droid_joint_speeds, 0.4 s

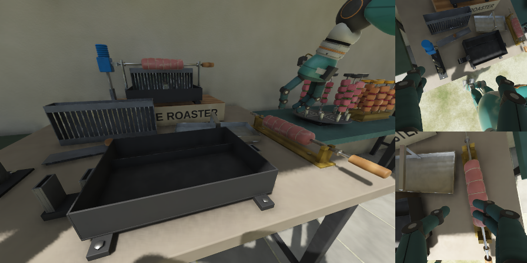R joints 70 52 -33 67 71 -85 104, 645 -303 950, 29 19 -94, 14 -98 -16, 42, tips 0 -30 145, 12 29 146, -12 29 146. L joints 88 124 -31 119 -47 93 -61, 289 349 1264, 39 -19 -90, -15 -98 14, 126, tips 0 75 145, 12 -74 147, -12 -74 147. Torso joints 471. Base. Head 0 24. Camera 200 0 1056, 91 0 -41, 0 -100 0

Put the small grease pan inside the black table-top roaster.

[0.00, 0.00, 0.00, 0.01, 0.00, 0.00, 0.00, 0.66, 0.000, 0.000, 0.000, 0.000, 0.000, 0.000, 0.000, 0.000, 0.000, 0.00, 0.00, 0.00, 0.00, 0.00, 0.00, 0.00, 0.00, 0.000, 0.000, 0.000, 0.000, 0.000, 0.000, 0.000, 0.000, 0.000, 0.000, 0.034, 0.160, 0.113, 0.00, 0.00]
